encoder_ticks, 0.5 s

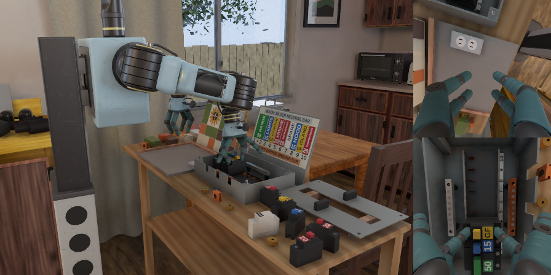R joints 74 1 -96 71 -109 92 66, 455 10 77, 3 -25 -97, -99 -12 0, 112, tips 19 -92 115, 19 92 115, -19 27 130, -19 -27 130. L joints 77 79 -91 138 -102 83 -98, 324 253 146, 0 0 -100, -93 -37 0, 35, tips 19 25 131, 19 -26 131, -19 -25 131, -19 25 131. Torso joints 747. Base. Camera -146 -1078 497, 39 88 -26, 91 -41 -2
2892,2057,955,2858,806,3098,2804,112,19,-92,115,19,92,115,-19,27,130,-19,-27,130,2921,2943,1012,3614,886,2987,928,35,19,25,131,19,-26,131,-19,-25,131,-19,25,131,747,0,0,2048

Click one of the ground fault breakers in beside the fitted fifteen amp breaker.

2897,2057,954,2868,808,3108,2814,112,19,-92,115,19,92,115,-19,9,127,-19,-10,127,2922,2946,1013,3619,887,2988,929,35,19,26,131,19,-26,131,-19,-26,132,-19,26,131,747,0,0,2048
